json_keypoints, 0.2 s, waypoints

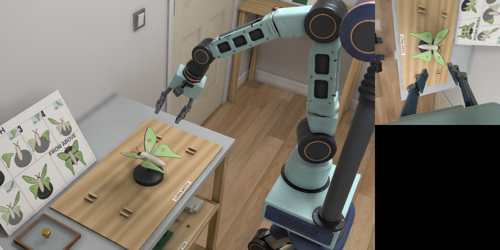R 503 40 1074, 41 3 -91, 86 33 39, 63. Base. Camera -106 1053 1920, 37 -70 -60, -86 -50 5
{"arm": {"points": [454.4, 36.4, 1183.4, 467.5, 26.3, 1057.5, 538.7, 53.7, 1090.0]}, "base": [0.0, 0.0, 0.000]}

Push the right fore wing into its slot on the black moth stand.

{"done": true}
